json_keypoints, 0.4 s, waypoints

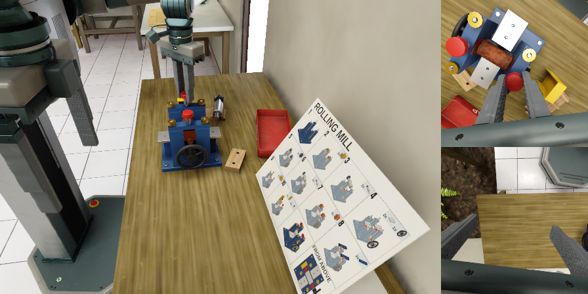R 369 -477 1139, 0 0 -100, 0 100 0, 128. L 472 5 1000, 0 0 -100, -77 63 0, 28. Base. Camera 593 -789 1424, -1 79 -62, 100 2 0
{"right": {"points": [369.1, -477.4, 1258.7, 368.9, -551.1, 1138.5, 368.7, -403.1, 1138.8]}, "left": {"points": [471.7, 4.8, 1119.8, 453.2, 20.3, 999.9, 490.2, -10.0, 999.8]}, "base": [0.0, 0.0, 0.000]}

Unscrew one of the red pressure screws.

{"right": {"points": [368.1, -477.4, 1259.0, 368.0, -551.0, 1138.7, 367.7, -403.0, 1139.2]}, "left": {"points": [470.6, 4.9, 1120.3, 468.9, 34.0, 1000.4, 472.7, -23.6, 1000.2]}, "base": [-0.1, -0.2, -0.001]}
